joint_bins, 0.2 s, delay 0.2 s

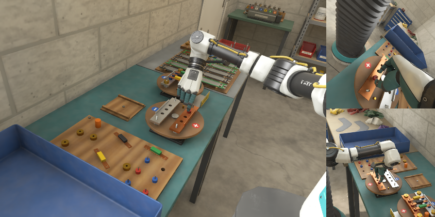R joints 13 69 74 103 -104 -98, 331 -542 102, 0 0 -100, 1 100 0, 11, tips 15 28 124, 15 65 126, 7 44 74, -10 41 64, -22 40 58. Torso joints 396. Base. Camera 252 235 598, 19 -81 -56, -95 -30 12

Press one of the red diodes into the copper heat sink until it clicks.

128 128 127 127 128 127 0 128 130 128 128 124 128 128 128 128 128 128 128 128 128 128 128 128 128 128
